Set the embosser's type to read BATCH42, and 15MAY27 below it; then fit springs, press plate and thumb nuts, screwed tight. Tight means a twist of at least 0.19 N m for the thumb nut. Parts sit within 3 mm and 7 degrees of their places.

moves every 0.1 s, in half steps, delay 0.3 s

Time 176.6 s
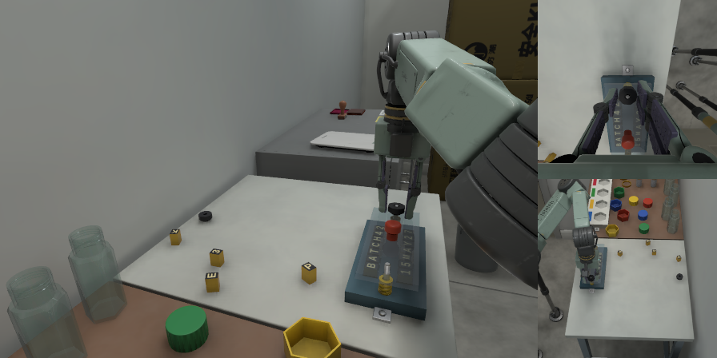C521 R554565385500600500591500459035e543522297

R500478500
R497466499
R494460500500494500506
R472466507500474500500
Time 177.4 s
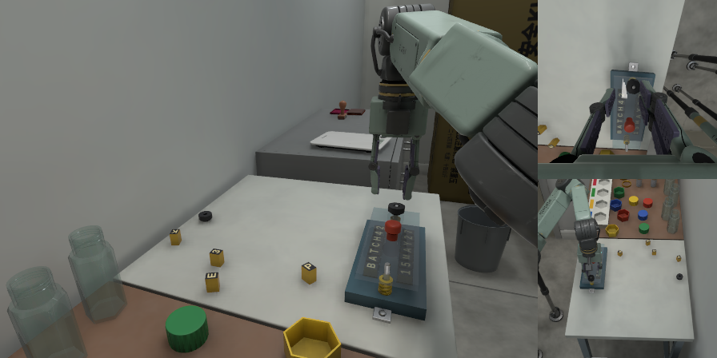C521 R549556386500600500596500471041e544517298

R371500534503388503500e468506545
R369500534504386505500e469502551
R368504535502384506500e465508559
R369508534502384506500e466504567
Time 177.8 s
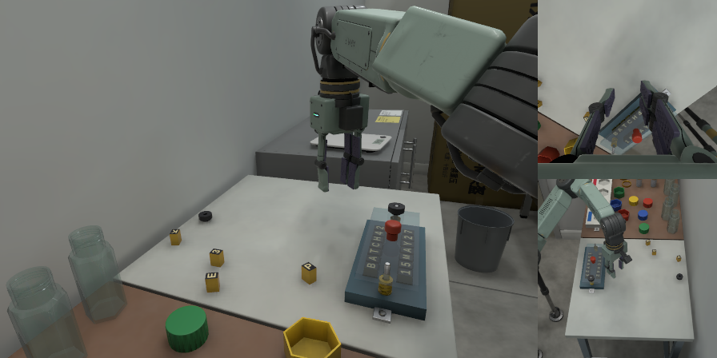C521 R528555392500600503594499534041e544511303

R368518535500382506500
R369526534499386509500
R369534534499388509500
R381542530498396507500
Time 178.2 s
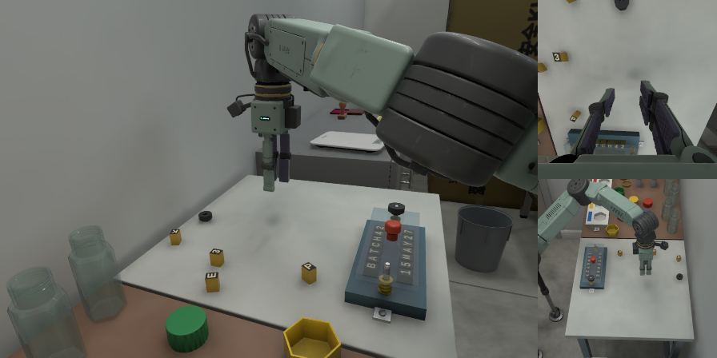C521 R500556400496600502534500594041e536513317

R396546526498408507500
R435542519498440507500
R466538511500468504500
R485530506
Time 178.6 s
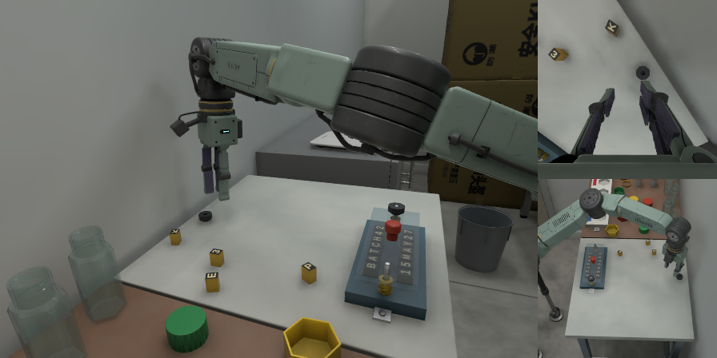C521 R469564408494600495445501584041e530514338

R494522502
R501510502501500502500
hold
hold
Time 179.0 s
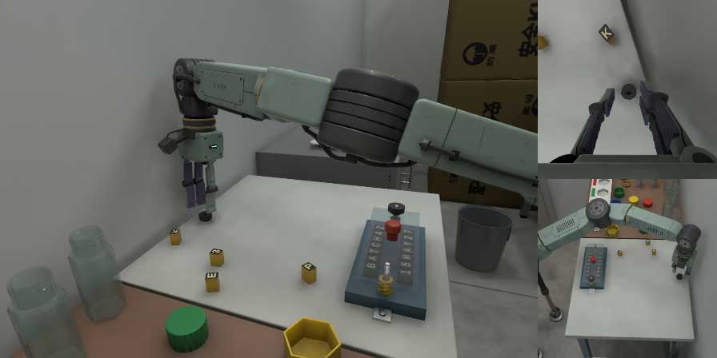C521 R462571410493600493428500570041e527519348

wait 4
R500502500
hold
hold
hold
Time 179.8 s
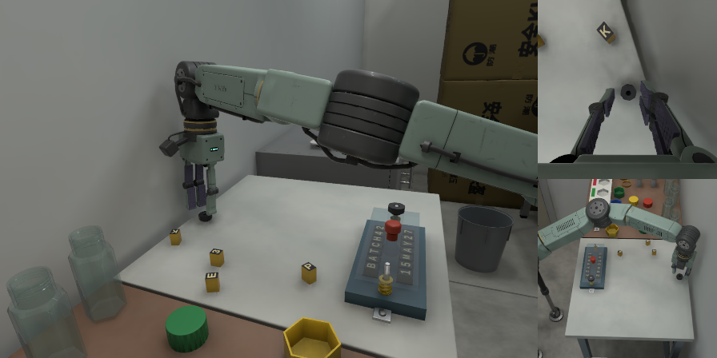C521 R462572410493599493428500570041e527520347

R501512502
R501522504
R501524502
R500518500498500501482
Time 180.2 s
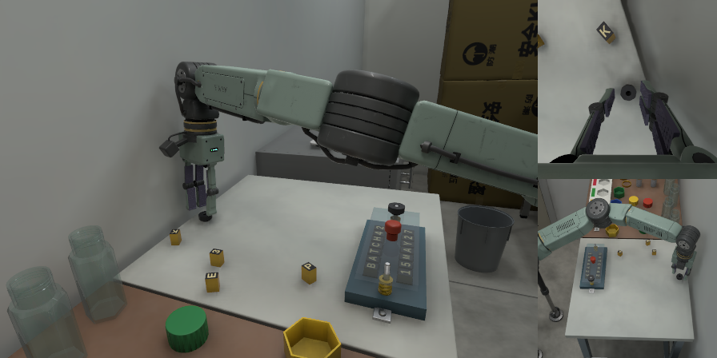C521 R462573410493599493428500570041e527520347

R500510500
hold
hold
hold
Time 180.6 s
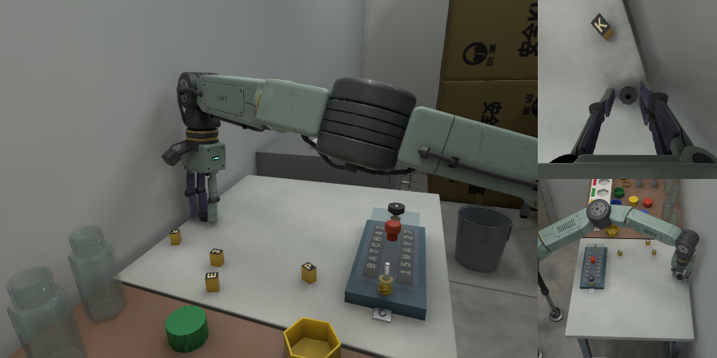C521 R462577410492599492428500570038e527521347

hold
R500498500
R506486493500498500500
R518472484500494500500
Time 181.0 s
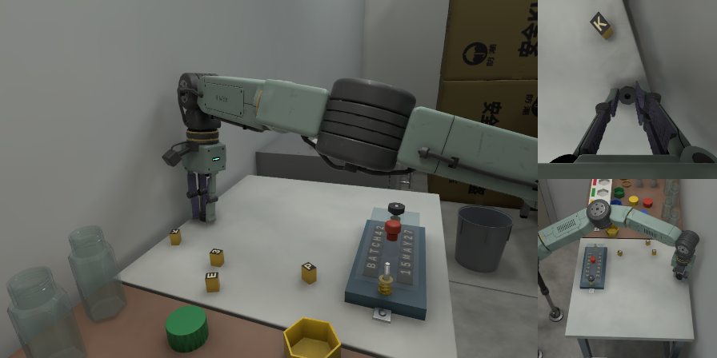C521 R463577410492599492428500570026e527522347

R543452462500486500500
R567436441501476497500e526456419
R584428424501468497500e530466402
R594432416499466498500e539470397
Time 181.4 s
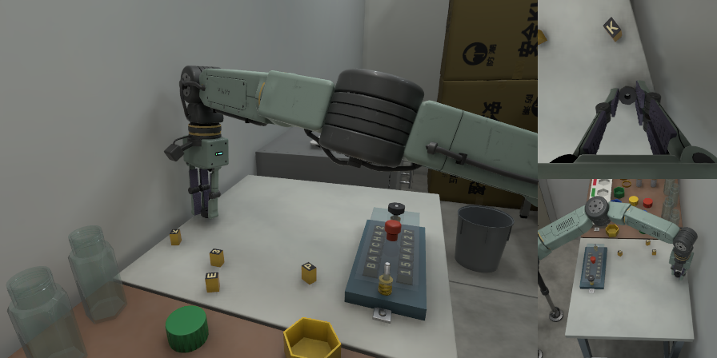C521 R465573408492599492426500567026e527519345

R597446414499466496500e541484398
R599462414499464496500e548488399
R598480412499462496500e547506400
R600492411499462496500e551516400
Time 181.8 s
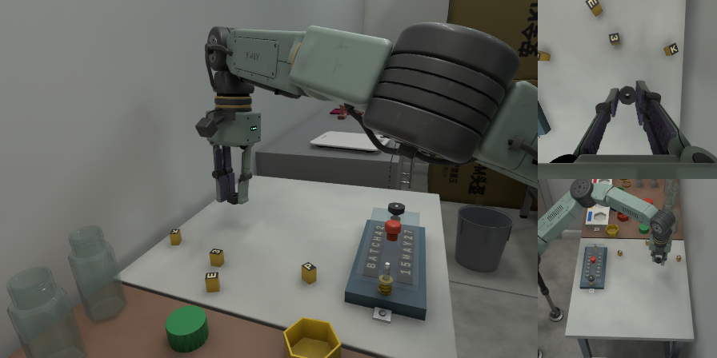C521 R484558391493599491413498549026e535511323

R600500411500464496500e556524403
R598500412499464496500e567514409
R597502412499464498500e581504416
R599504414499464498500e594502418
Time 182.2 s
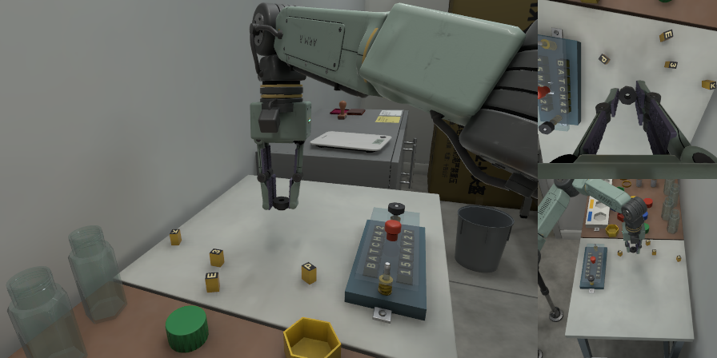C521 R505554371496599490403499523026e545511301

R590508422500468496500e591508430
R578514431499470496500e584512441
R551516454499480498500e561504465
R529518476499490498500e542494481
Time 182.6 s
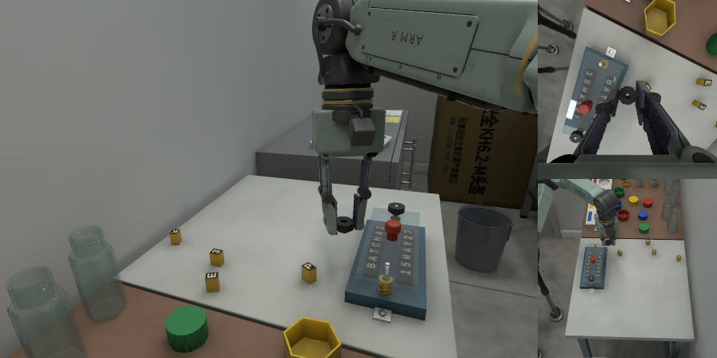C521 R526555352499599490400499497026e563513281

R512514491e519492495
R503510497e506500498
hold
hold
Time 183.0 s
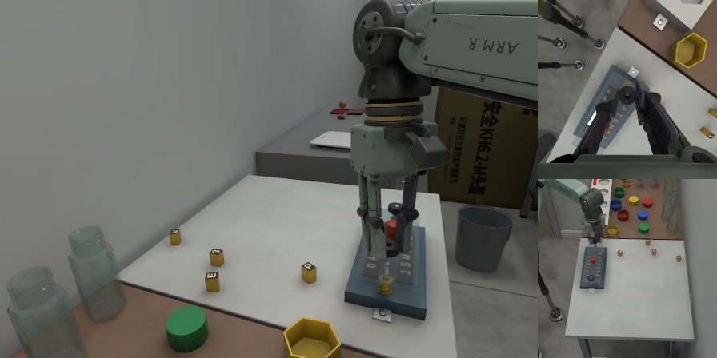C521 R536559344501599489401500485026e577514272

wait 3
R500504500
R500510500
R500512500500498500500
R500512500
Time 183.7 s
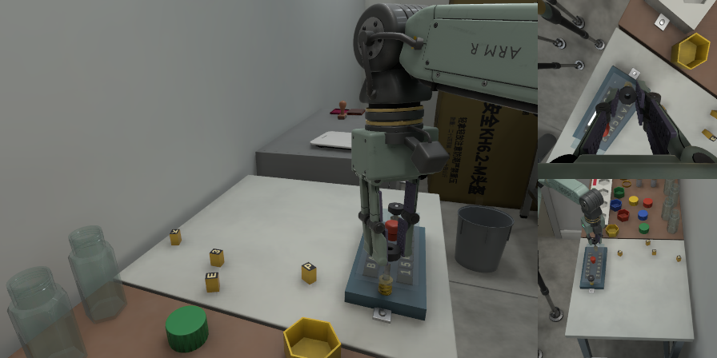C521 R536560344501599489401500485026e578514272

R501512502
R501512502
R501512502
R501510502
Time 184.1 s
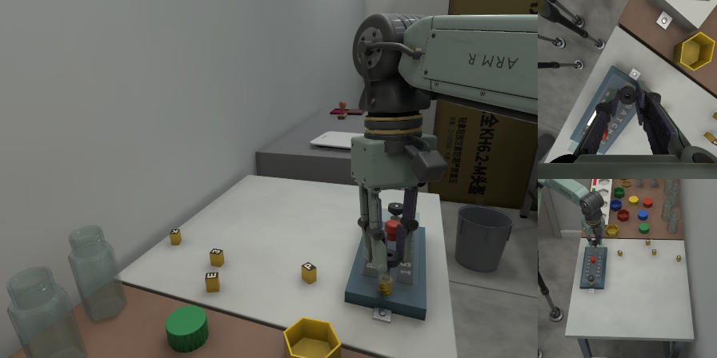C521 R536562343502599489401500484026e578514271

hold
hold
R501500502
hold
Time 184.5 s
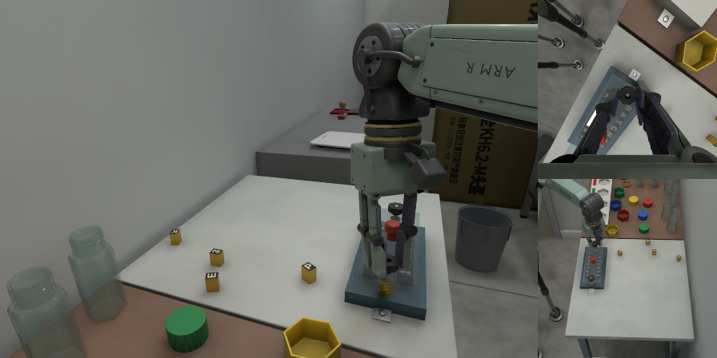C521 R536564343501599489401500484026e577515271

R500500500500500500500
hold
hold
hold
R500500500500500500510
R500500500500500500508
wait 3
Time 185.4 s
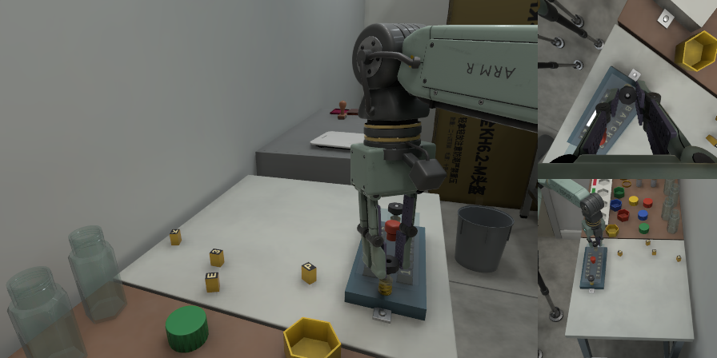C521 R536564343501599489401500484027e578515271

R501500502504500500500e509502494
R501502502512500502500e522506489
R500502500514500503500e531506486
R500500500514502503489e529506486
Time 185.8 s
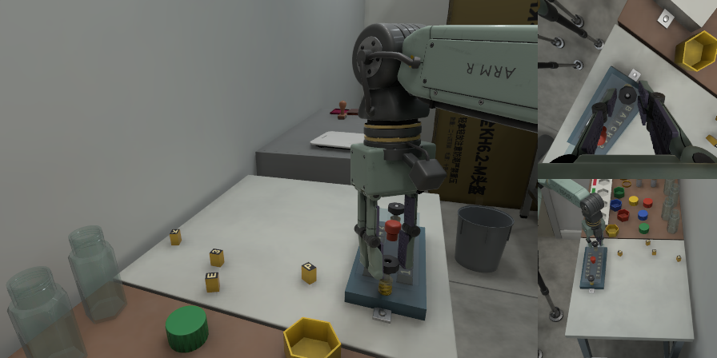C521 R536564343501599489401500484034e578515271

R500500500511502500500
hold
hold
hold
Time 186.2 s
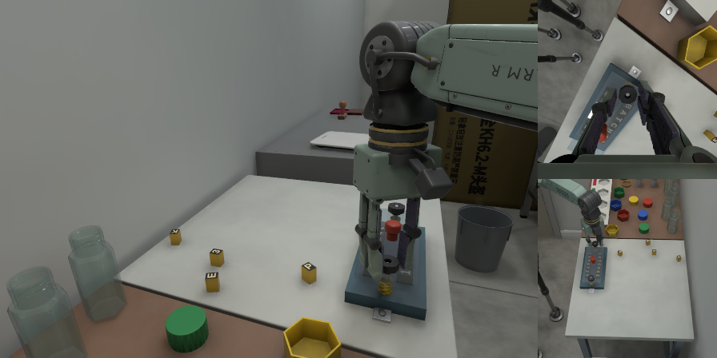C521 R536564344500600498401499484034e583516268

hold
R500500500500502500500
R500502500500540500500
R500502500500588500500
R500502500500614500500e481530497
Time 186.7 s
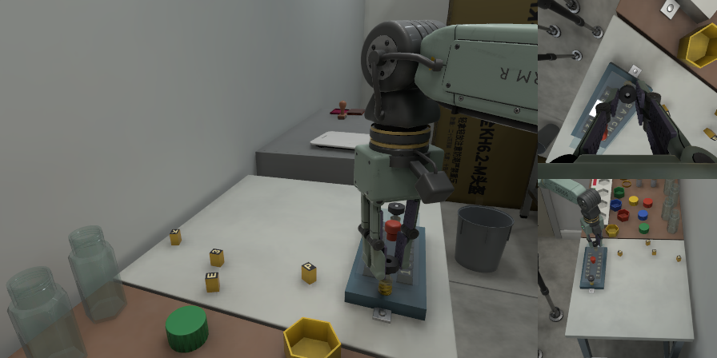C521 R536564344500600500401500484026e584517268

R500502500500616500500e497504499
R498502501500618500500e496506500
R499502503500618500500e493510498
R499502503500618500500e499502498
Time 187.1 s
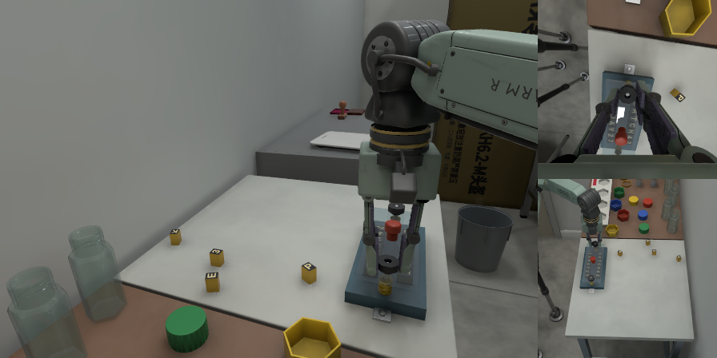C521 R536564343500600500407500538026e580523267

R499502503502618499500e504494500
R499502503502616499500e500502500
R499502503503618501500e498504501
R499502503503620501500e502500499
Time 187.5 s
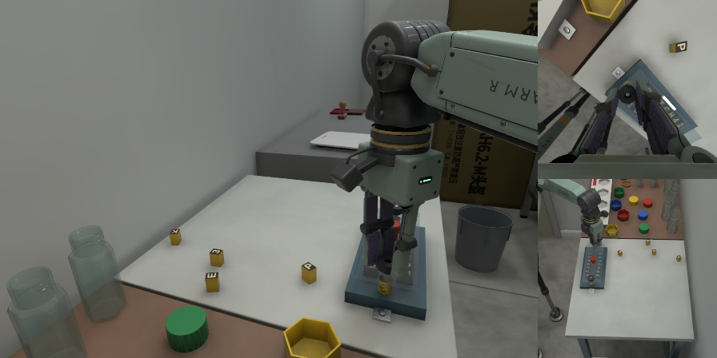C521 R536564343500600500472500596026e580523267

R500502504502620499500e500498500
R500502504502620499500e496508500
R500502504502620499500e497506499
R500502504502618499500e500500500
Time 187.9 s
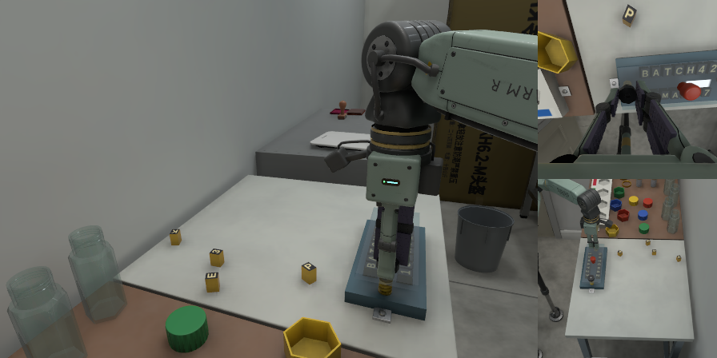C521 R536564343500600500557500582026e580523267

R501502504502620499500e504498499
R502502506502618499500e497506499
R502502506502618499500e496506500
R501502504502618499500e500500500
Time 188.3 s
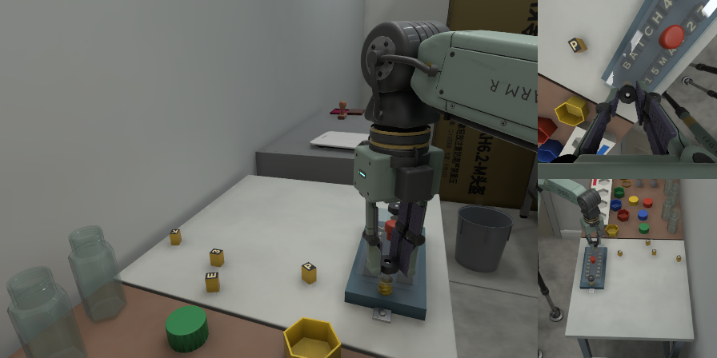C521 R536564343500600499600500506026e580523267

R501502504502620499500e503496501
R503502503500616500500e496506501
R503502503500618500500e496506501
R503502503501618497500e500498500
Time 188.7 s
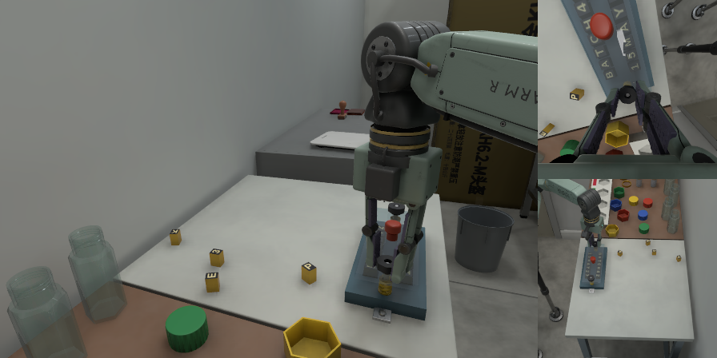C521 R536564343500600500567500426026e580523267

R503502501501620497500e489516500
R501502502500620500500e487518501
R501502502500616500508e483528500
R501502502500576500500
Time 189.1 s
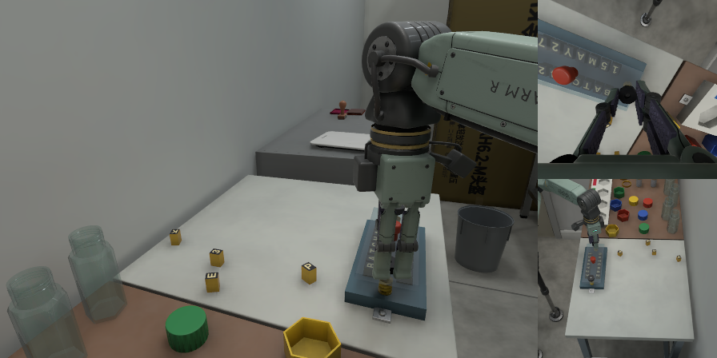C521 R536565343500600500485500401026e580523267

R501502502502530499500
hold
R500500500500498500500
R500500500499460498500
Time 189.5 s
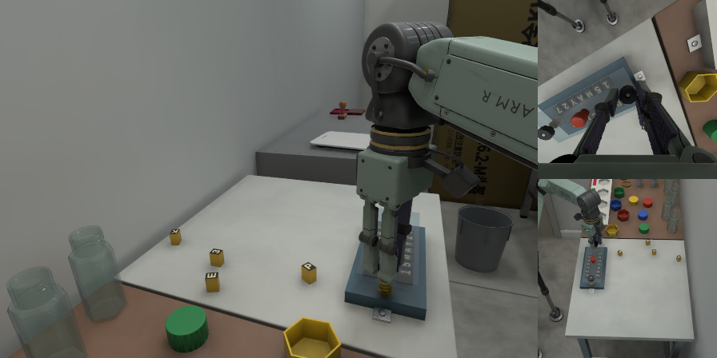C521 R536565344500600500420500440031e576529267

R500500500499412498500e529446503
R499498498500388500500
R500498500500382500500
R500500500500380500500e521466505
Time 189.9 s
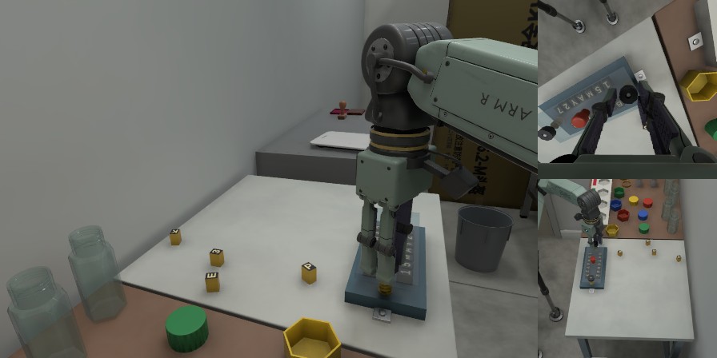C521 R536565344500600500426501433034e577528267

R500500500500380500500e504492500
R500500500500384500500e497510497
R500500500500384500500e500504500
R500500500500384500500e501498502
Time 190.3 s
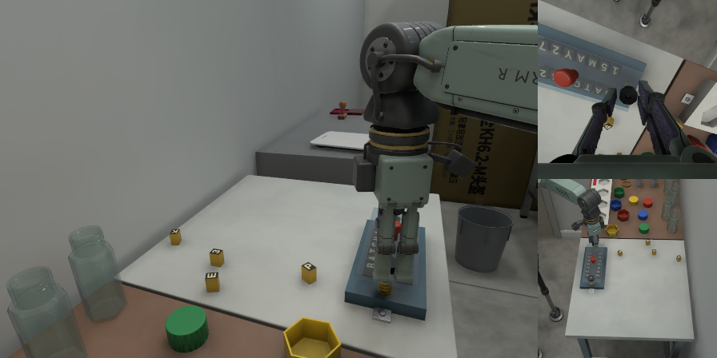C521 R536565344500600500505500400034e584516268

R500500500500382500500e500498500
R500502500500382500500e498502501
R500500500500380500500e503496501
R500500500500380500500e503496501
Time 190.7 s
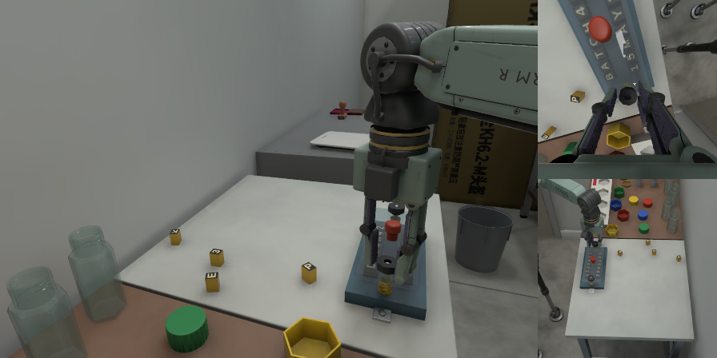C521 R536565344500600500580500440034e584517268

R500500500500382500500e498502501
R500500500500380500500e496508500
R500500500500380500500e497504499
R500500500500382500500e503494501
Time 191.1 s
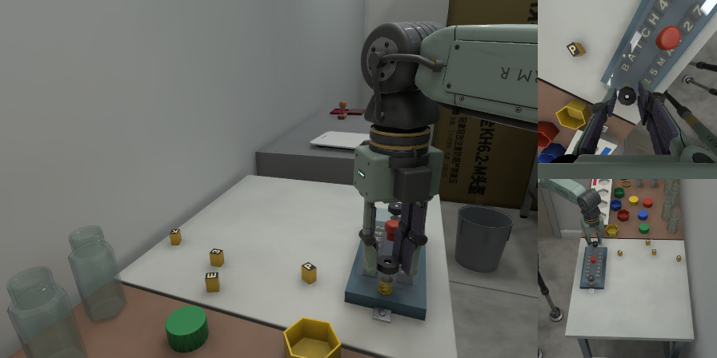C521 R536565344500600500597500525034e584516268

R500500500500382500500e503494501
R502500499500382500500e498502501
R500500500500380500500e495510498
R500500500500382500500e498504501
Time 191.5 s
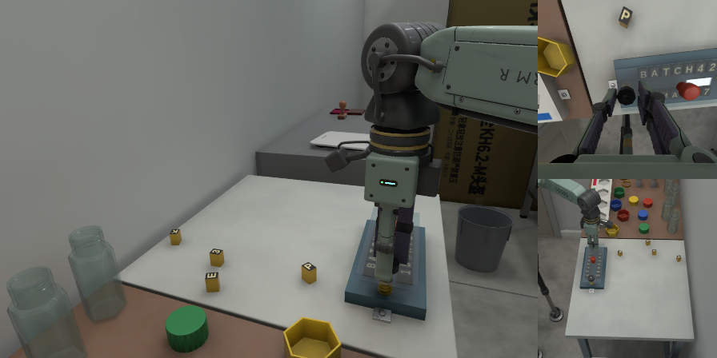C521 R536565344500600500540500592034e584516268

R500500500500384500500e505490502
R500500500500382500500e503492501
R500500500500380500500e497504499
R500500500500382500500e500502500
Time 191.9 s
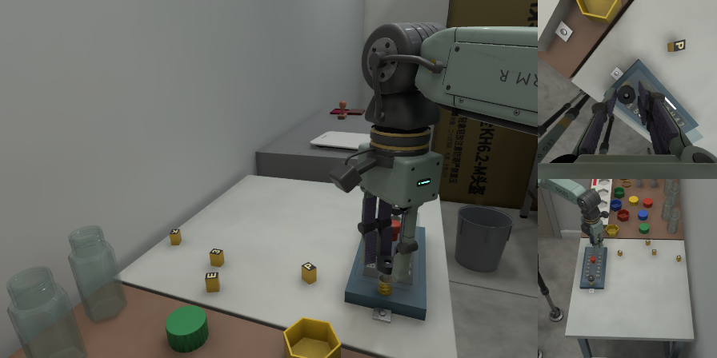C521 R536565344500600500454500589034e584517268

R500500500500386500489e501498502
R500500500500422500500e497502499
R500500500502468499500
hold
